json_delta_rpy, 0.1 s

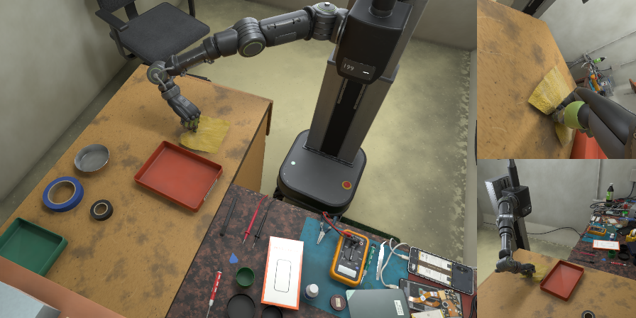R 463 -454 15, 32 0 -95, -12 99 -4, 0, tips 17 56 109, 18 72 113, 6 51 65, -12 46 57, -25 44 52. Camera 1042 48 924, -49 -26 -83, -46 89 0

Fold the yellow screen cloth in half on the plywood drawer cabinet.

{"arm": {"position": {"x": 0.6, "y": 0.7, "z": 2.4}, "middle": {"middle_x": 0.0, "middle_y": 0.4, "middle_z": -1.1}, "little": {"little_x": -0.1, "little_y": 1.0, "little_z": -0.6}}}
